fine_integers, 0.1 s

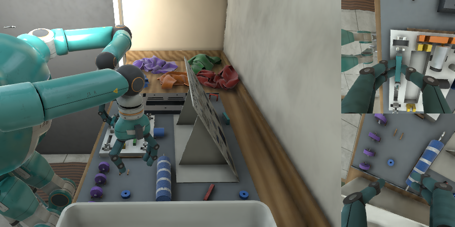R 499 -320 132, 0 -1 -100, 87 50 -1, 56, tips 0 -37 146, 12 36 146, -12 36 147. L 372 48 53, 1 -2 -100, 100 1 1, 7, tips 0 13 145, 12 -11 147, -12 -12 146. Base. Camera 584 -901 606, 1 87 -49, 100 -2 0
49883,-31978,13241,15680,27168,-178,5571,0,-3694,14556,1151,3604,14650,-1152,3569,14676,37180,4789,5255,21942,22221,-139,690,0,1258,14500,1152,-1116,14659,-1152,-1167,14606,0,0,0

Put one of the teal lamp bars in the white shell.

49888,-31981,13237,15681,27171,-177,5638,0,-3777,14526,1152,3616,14643,-1151,3556,14669,37221,4631,4955,22112,22390,282,0,0,48,13978,1151,-39,14191,-1151,-274,14255,-1,0,0
